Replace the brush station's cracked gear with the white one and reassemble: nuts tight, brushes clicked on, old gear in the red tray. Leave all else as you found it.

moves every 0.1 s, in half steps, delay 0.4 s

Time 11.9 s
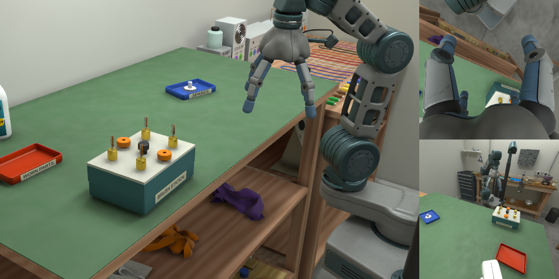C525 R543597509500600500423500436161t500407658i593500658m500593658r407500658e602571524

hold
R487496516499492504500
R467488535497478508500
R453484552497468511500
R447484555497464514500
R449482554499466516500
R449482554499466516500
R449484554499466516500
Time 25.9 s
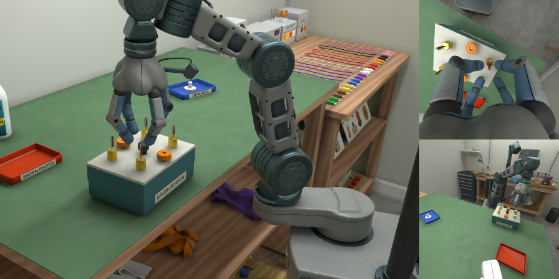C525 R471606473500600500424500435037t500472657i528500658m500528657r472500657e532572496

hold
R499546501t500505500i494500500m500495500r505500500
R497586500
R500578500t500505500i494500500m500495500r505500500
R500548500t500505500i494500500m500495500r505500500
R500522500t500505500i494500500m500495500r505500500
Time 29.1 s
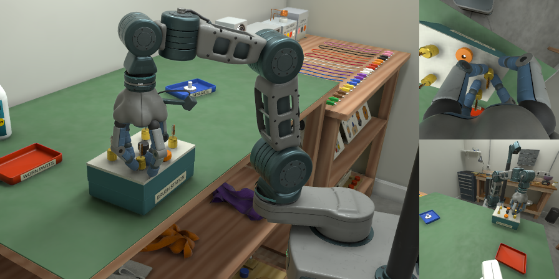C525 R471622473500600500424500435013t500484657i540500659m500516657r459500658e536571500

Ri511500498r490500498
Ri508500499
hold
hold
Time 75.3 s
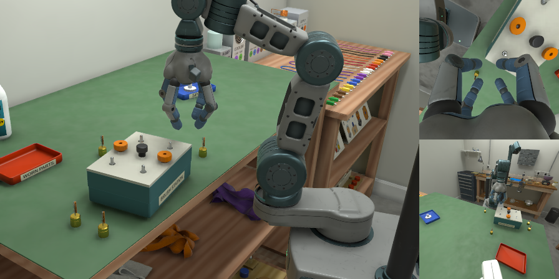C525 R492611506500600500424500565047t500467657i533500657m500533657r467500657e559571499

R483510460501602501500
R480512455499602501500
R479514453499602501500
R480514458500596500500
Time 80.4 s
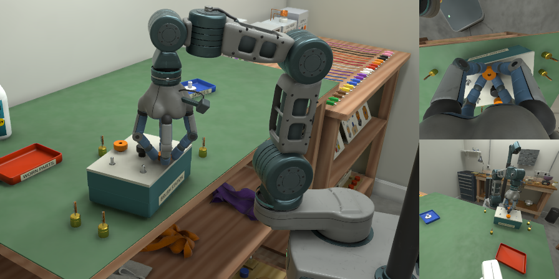C525 R482622483500600500403500478023t500480656i521500657m500521656r479500657e551570499

R500498500500392500500
R500498500500392500500
R500498500499392501500
R500498500499392501500
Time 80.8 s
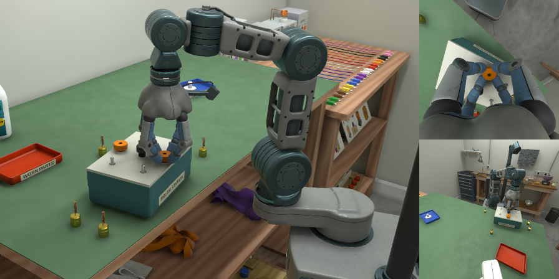C525 R482622483501600500448500415023t500480656i521500657m500521656r479500657e549570504

R500498500500394500500
R500498500500394500500
R500498500500392500500
R501498501500392500500
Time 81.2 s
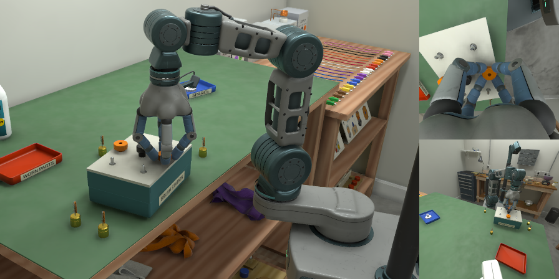C525 R482622483501600500525500403023t500480656i521500657m500521656r479500657e548570508

R500498500500400500500
R501498501500438500500
R501498501500478500500
hold
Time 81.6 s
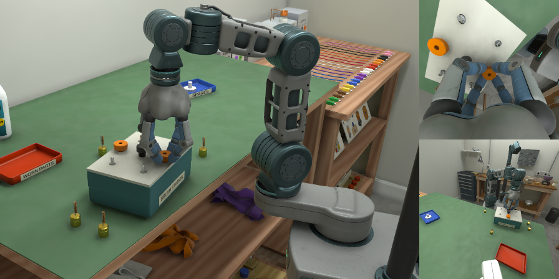C525 R482622483500600501587500451023t500480656i521500657m500521656r479500657e547570511

hold
hold
R500498500500500500500
Rt500506497i488500494m500490495r512500494
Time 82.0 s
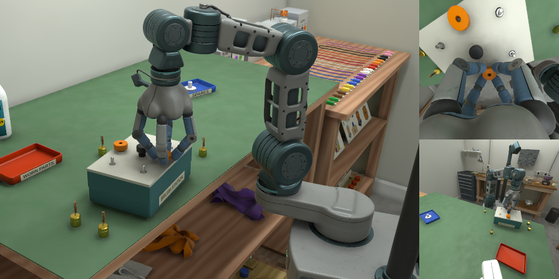C525 R482622483500600501600500497023t500480656i521500657m500521656r479500657e546570513

R500494500t500499500i499500500m500499500r499500500
R500494500500524500500t500498500i502500500m500502500r498500500
R500494500500568500500t500496500i504500500m500504500r496500500
R500494500500598500500
R500498500500608500500
R501498501500610500500t500500499m500499500
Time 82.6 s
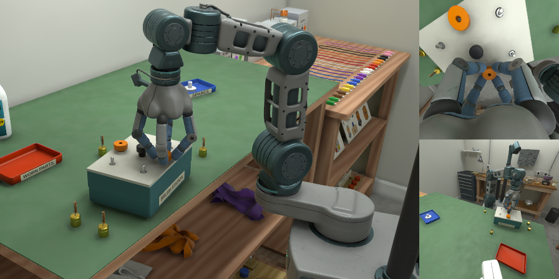C525 R482621483500600501600500494026t500478657i522500658m500523657r478500658e546570512

R501498501500610500500t500499500i502500500m500500501r498500500
R500498500500608500500t500499501
R500498500500608500500t500498501m500502500
R500498500501610499500
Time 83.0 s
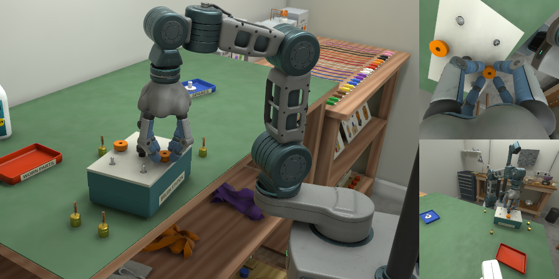C525 R482621483500600500572500431032t500475657i525500658m500526657r475500658e547570510

R501496501501610499500m500501500
R500498500500608500500
R500498500500608500500
R500498500500610500500
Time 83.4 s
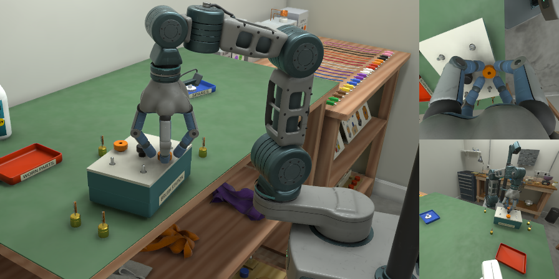C525 R482620483500600500499500400034t500473657i527500658m500526657r473500658e548570507

R500498500500610500500e509500472
R500500500500610500500
R501500499500608500500
R500500500500608500500
